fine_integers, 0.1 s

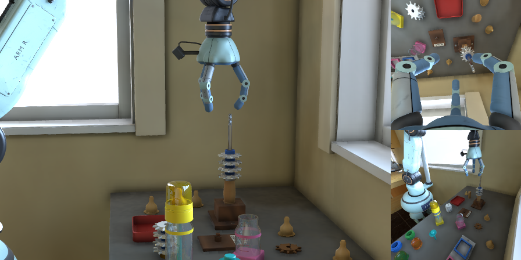R 491 125 1079, 0 0 -100, 69 72 0, 72, tips 0 -44 147, 38 22 147, -38 22 147. Camera 77 -1182 1261, 26 95 -18, 96 -27 0
49056,12483,107890,-11713,-29130,-65,7206,0,-4404,14675,3795,2229,14681,-3827,2179,14675

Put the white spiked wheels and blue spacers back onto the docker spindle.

44934,8818,107634,-11082,-29372,-71,7228,0,-4414,14673,3812,2230,14676,-3844,2179,14670
